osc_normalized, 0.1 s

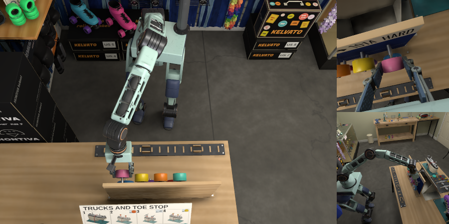R 743 7 195, 26 5 -97, 20 -98 0, 55. Base. Camera 1047 203 1400, -46 -4 -89, -17 99 4

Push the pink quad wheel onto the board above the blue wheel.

[0.016, 0.003, -0.002, 0.000, 0.000, 0.000, 0.37, 0.000, 0.000, 0.000]
